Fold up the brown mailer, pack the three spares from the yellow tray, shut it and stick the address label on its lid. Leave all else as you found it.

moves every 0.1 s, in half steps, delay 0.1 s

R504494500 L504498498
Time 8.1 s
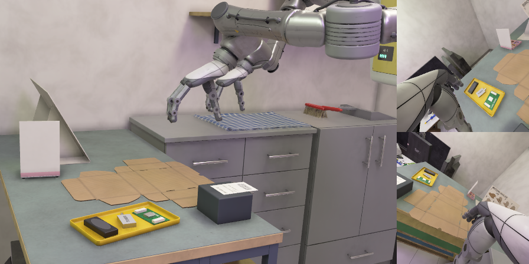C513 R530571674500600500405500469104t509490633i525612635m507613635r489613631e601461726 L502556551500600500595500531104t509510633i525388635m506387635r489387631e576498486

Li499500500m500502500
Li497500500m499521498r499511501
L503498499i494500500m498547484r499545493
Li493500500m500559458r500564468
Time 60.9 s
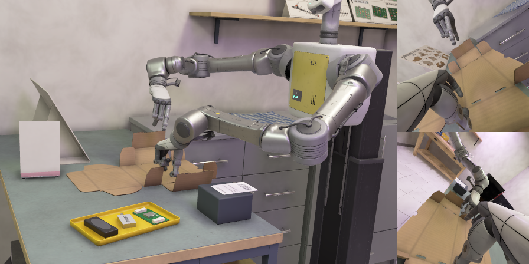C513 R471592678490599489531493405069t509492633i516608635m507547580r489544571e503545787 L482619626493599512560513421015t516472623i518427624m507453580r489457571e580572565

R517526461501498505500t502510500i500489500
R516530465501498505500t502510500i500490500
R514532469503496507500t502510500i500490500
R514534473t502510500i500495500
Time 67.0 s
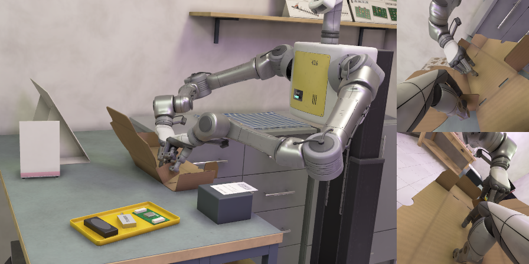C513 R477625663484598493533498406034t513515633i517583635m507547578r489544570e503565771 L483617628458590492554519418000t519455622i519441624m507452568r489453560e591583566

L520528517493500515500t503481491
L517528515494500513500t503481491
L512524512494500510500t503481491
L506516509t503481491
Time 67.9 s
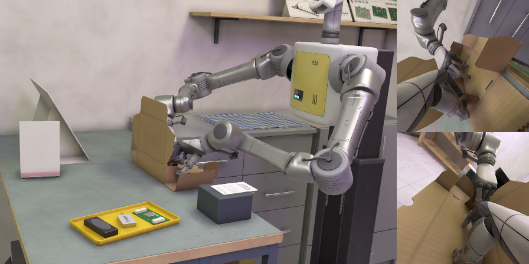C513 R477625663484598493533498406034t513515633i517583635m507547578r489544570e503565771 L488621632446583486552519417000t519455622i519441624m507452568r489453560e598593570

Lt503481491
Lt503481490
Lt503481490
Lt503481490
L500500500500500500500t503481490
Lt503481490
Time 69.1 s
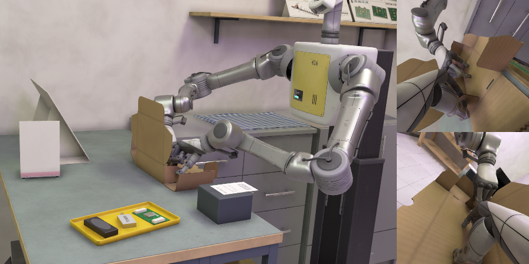C513 R477625663484598493533498406034t513515633i517583635m507547578r489544570e503565771 L487620631446583485553519417000t519455622i520441624m507452568r489453560e598593570

Lt500501500
Lt500501499i500499499
Lt500502499i500498499
Lt499506500i499495500m500501502r500501502
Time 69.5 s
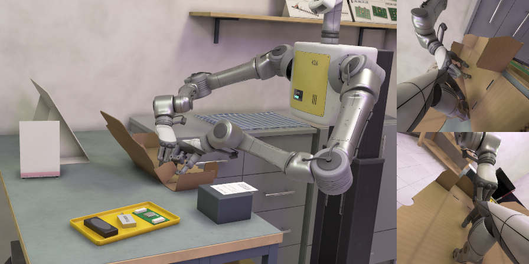C513 R477625663484598493533498406034t513515633i517584635m507547578r489544570e503565771 L488620632446583485552519417000t518457622i519439624m507451568r489453560e599593570

Lt499509500i499492500m500501506r500502505
Lt498511500i499490500m500502508r500503507
Lt498509500i499492500m500501508r500502507
Li499496500m500500506r500501505
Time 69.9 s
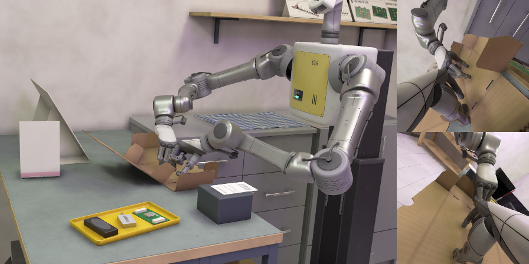C513 R477625663484598493533498406034t513515633i517583635m507547578r489544570e503565771 L488620632446583485552519417007t517465622i518432623m507453573r489455565e599593570

Lm500499504r500500504
hold
Lt500501500
L516500508506502490500m500500501
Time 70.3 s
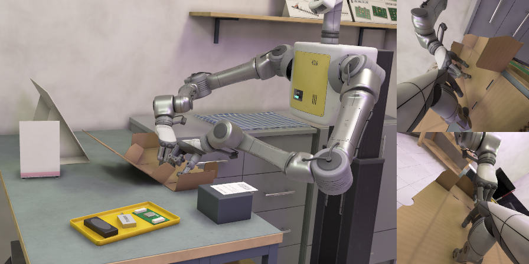C513 R477625663484598493533498406034t513515633i517583635m507547578r489544570e503565771 L488620632446583485552519417014t516471622i518427624m507453579r489456571e599593570

L538502518513502480500
L549498523517502473500
L552492522516500470500
L551488520516500470500
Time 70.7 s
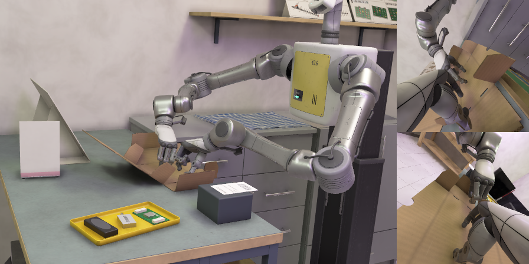C513 R477625663484598493533498406034t513515633i517584635m507547578r489544570e503565771 L496621635458590493554519418015t516471622i518427624m507453580r489456571e599590567

L553488521517500468500
L538492514512500477500
hold
L502498501502502497500
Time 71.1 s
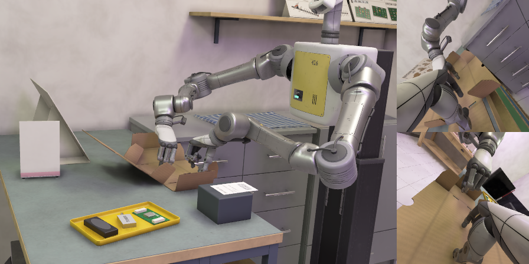C513 R477625663484598493533498406034t513515633i517583635m507547578r489544570e503565771 L506619639474597501558517420015t516471622i518427624m507453580r489456571e599586564

hold
L500500500
hold
hold
hold
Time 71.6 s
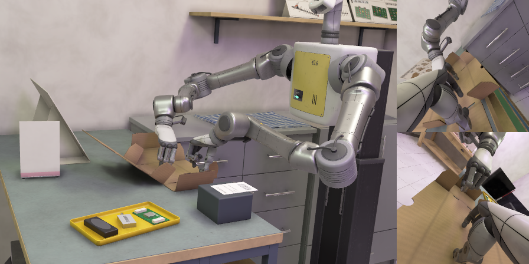C513 R477625663484598493533498406034t513515633i517584635m507547578r489544570e503565771 L506619639475597502557517420015t516471622i518427624m507453580r489456571e599586564

L497502498
hold
hold
hold
L519502511500498500500
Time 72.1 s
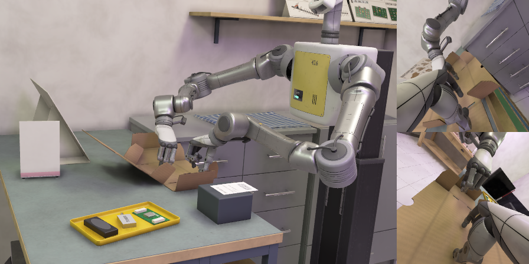C513 R477625663484598493533498406034t513515633i517583635m507547578r489544570e503565771 L505619639475597502557517420015t516471622i518427624m507453580r489456571e599586564

L538502523
L546502528500498500500
L544502527500498500500
L544504527501496498500
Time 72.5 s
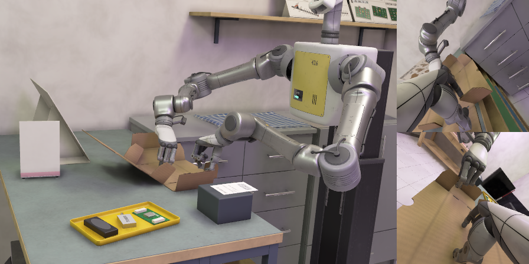C513 R477625663484598493533498406034t513515633i517584635m507547578r489544570e503565771 L512619643475597502558517420015t516471622i518427624m507453580r489456571e602589565

L543504526
L527502517
hold
hold
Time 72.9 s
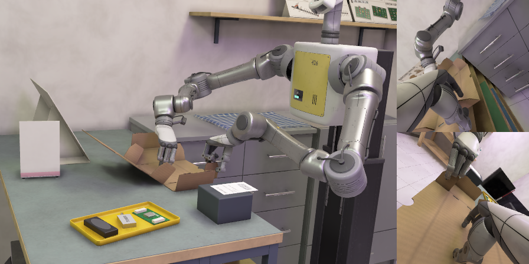C513 R477625663484598493533498406034t513515633i517584635m507547578r489544570e503565771 L520620647475597502560517421015t516471622i518427624m507453580r489456571e607594566

Lt500498500i500502500
Lt501495500i501505500
hold
Lt501495500i501505500
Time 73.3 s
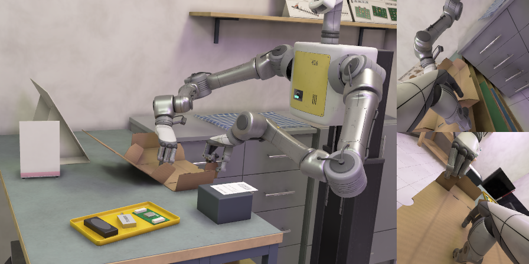C513 R477625663484598493533498406034t513515633i517584635m507547578r489544570e503565771 L520620647475597502559517421012t516470622i518429624m507453580r489456571e607593566

Lt501495500i500505500
Lt501495500i500505500
Lt501495500i500505500
Lt501496500i501505500
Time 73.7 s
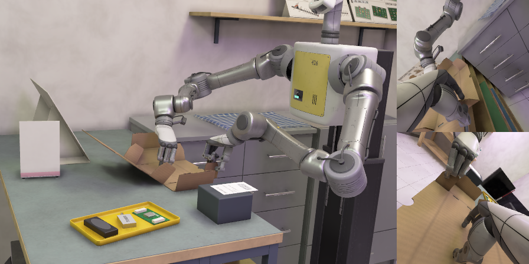C513 R477625663484598493533498406034t513515633i517584635m507547578r489544570e503565771 L520620647475597502559517421003t517463622i518435624m507453580r489456571e607593566

Lt501496500i501505500
Lt501496500i501505500
L499500502t500501500i500505500
Lt500498499i500502499
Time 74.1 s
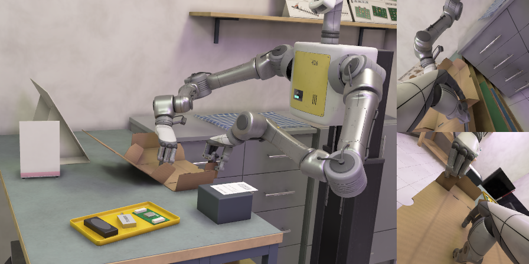C513 R477625663484598493533498406034t513515633i517584635m507547578r489544570e503565771 L520620647475597502559517421000t518460622i520441624m507453580r489456571e607593566

Lt501492497i501507496m500500498r500500498
Lt502484493i503512491m500500496r500500497
Lt502481492i503515490r500500497
Lt502482492m500500497r500500497
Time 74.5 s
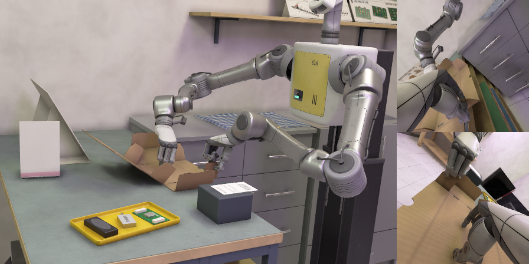C513 R477625663484598493533498406034t513515633i517584635m507547578r489544570e503565771 L520620648475597502559517421000t518458622i520443623m507453578r489456570e606593567

Lt502482492i504516490m500500497r500500497
Lt502483493m500500497r500500497
L498498496t501483493m500500497r500499497
L488490493500500496500t502483492m500500497r500499497
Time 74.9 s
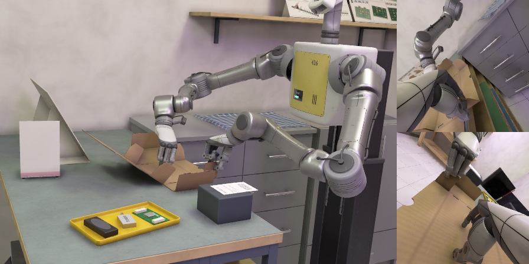C513 R477625663484598493533498406034t513515633i517584635m507547578r489544570e503565771 L520620648475597502559517421000t518457622i520443623m507452574r489456566e606594567

L478484489502500492500t502483492m500500497r500499497
L469482486505498491500t502483492m500500497r500499497
L465484484505498491500t501483492m500500497
L464486483505500491500t501483492m500499497r500499498
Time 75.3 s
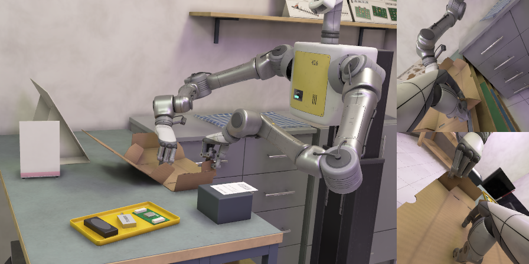C513 R477625663484598492533498406034t513516633i516585635m507547578r489544570e503565771 L516618646480598504560516422000t519457622i520443623m507452571r489455562e603590565

L464490483505500491500t501483492r500499499
L462496482505500491500t501483493
L462502482505498491500t501483493
L462510482505498491500t501483493
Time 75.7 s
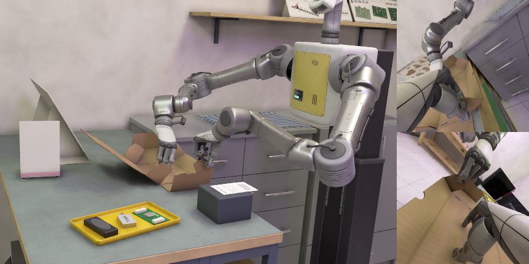C513 R476625662483598492533498406034t513516633i516585635m507547578r489544570e503565771 L510616643486599508561515422000t518457621i520443623m507451568r489454560e597584564

L464516483506498490500t501482493
L464522485506500490500t501482493i503516491
L470526488505500491500t501482493
L477526491504500493500t501482492
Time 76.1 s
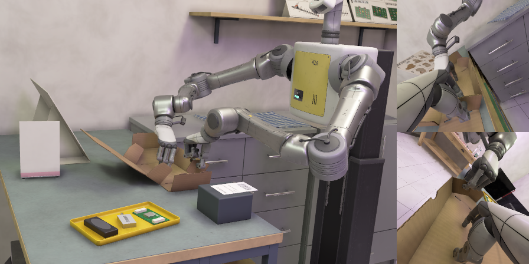C513 R476625662483598492533498406034t513516633i516585635m507547578r489544570e503565771 L504617640493599512562514423000t518458621i520444622m507451568r489454560e592581564

L484526495503498495500t501482492
L489526498t501482493
L496522500t501482493
L501518503500500500500t501482493
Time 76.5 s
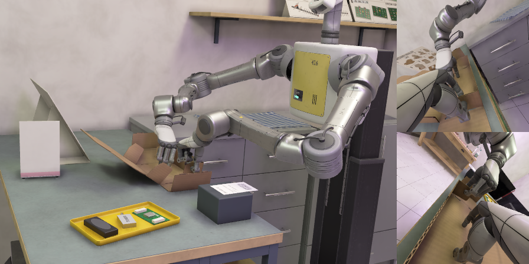C513 R476625662484598492533498406034t513516633i516585635m507547578r489544570e503565771 L500620638497599514563513423000t518457621i521443622m507451568r489454560e589580565

Lt501482493
Lt501482493
Lt501482493
R503504507498506496500 Lt501482493
R504464512496520491500 Lt501482493
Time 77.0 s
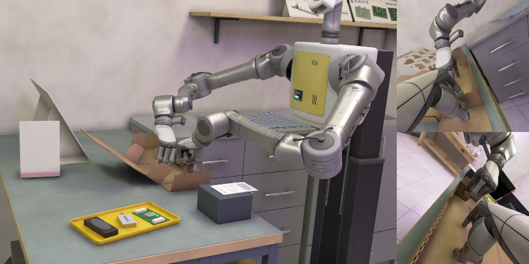C513 R476625662484598492533498406034t513516633i516585635m507547578r489544570e503565771 L499620638497599514563513423000t518457621i520443622m507451568r489454560e589580565

R506426518497536486500 Lt501482493
R508412521501550479500t500499500i500501500m500500502r500500502 Lt501482493
R510428525504556474500t500499500 Lt501482493
R511448528507558474500r500500501 Lt501482493
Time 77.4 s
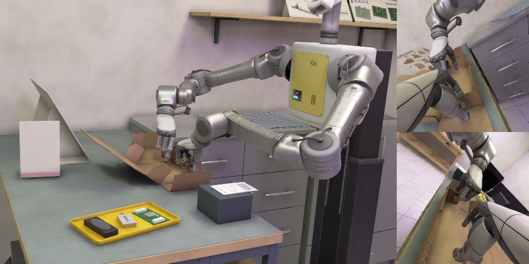C513 R477614666491599495511496401035t513516634i517586635m507547579r489544570e503562777 L499620638497599514563513423000t518457621i520443623m507451568r489454560e589580565

R511464528508560475500 Lt501482493
R512476526510560476500 Lt501482493
R513486522512560477500 Lt501482493
R514496520514560478500 Lt502482493
